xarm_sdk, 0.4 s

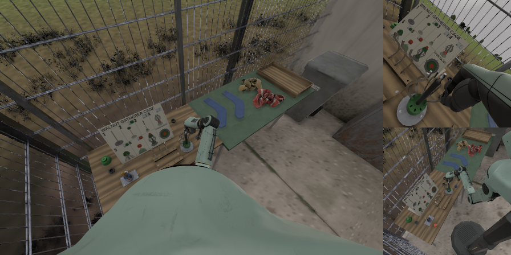R 623 -49 145, 7 6 -100, 73 68 9, 0, tips 20 48 148, 22 65 150, 8 54 76, -14 52 67. Base. Camera 101 -8 979, 55 -6 -83, -10 -99 0
arm.set_servo_cartesian([622.7, -49.5, 145.3, 174.8, 0.0, 133.0])
arm.set_gripper_position(0)
arm.move_thumb(19.6, 47.9, 148.2)
arm.move_index(22.0, 65.2, 149.8)
arm.move_middle(8.5, 53.8, 76.0)
arm.move_ring(-13.8, 52.1, 67.2)
base.move(0.0, 0.0, 0.0)

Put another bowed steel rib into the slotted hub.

arm.set_servo_cartesian([622.0, -49.2, 137.3, 174.8, 0.0, 133.0])
arm.move_thumb(22.1, 61.8, 143.2)
arm.move_index(24.1, 52.5, 145.0)
arm.move_middle(8.4, 53.0, 76.4)
arm.move_ring(-13.7, 51.3, 67.5)
